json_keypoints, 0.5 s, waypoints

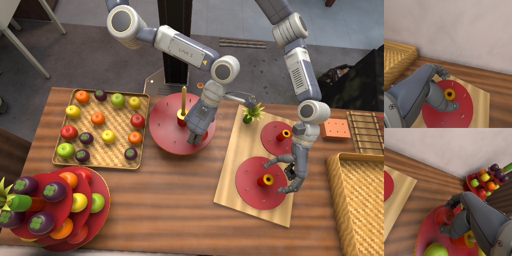R 569 145 145, 0 0 -100, 87 -49 0, 45, tips 15 16 124, 24 76 125, 6 76 125, -10 43 56, -22 42 50. L 695 398 121, 33 -55 -77, -86 -51 0, 70, tips 15 -4 125, 24 -89 126, 7 -89 125, -10 -41 66, -22 -39 60. Base. Camera 820 94 809, -37 3 -93, -6 100 6
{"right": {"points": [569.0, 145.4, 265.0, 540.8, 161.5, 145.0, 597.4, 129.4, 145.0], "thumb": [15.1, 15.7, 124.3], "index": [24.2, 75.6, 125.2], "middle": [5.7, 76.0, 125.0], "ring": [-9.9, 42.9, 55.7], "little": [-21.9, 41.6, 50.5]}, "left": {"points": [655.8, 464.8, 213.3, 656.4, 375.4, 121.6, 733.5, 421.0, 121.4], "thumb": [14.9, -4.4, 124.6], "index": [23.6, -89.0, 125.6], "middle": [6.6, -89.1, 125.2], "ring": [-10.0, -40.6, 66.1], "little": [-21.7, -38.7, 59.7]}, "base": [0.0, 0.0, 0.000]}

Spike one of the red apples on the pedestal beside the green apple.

{"right": {"points": [568.8, 145.9, 233.2, 547.2, 158.4, 113.2, 590.9, 133.6, 113.3], "thumb": [16.5, 43.5, 117.5], "index": [21.8, 61.3, 122.2], "middle": [6.2, 61.4, 120.9], "ring": [-10.1, 43.2, 55.6], "little": [-21.3, 41.2, 50.7]}, "left": {"points": [655.7, 464.6, 213.5, 656.4, 375.2, 121.7, 733.3, 420.8, 121.5], "thumb": [15.0, -3.8, 124.7], "index": [23.4, -88.7, 125.5], "middle": [6.5, -88.7, 125.2], "ring": [-10.1, -40.5, 65.7], "little": [-21.4, -38.6, 59.7]}}
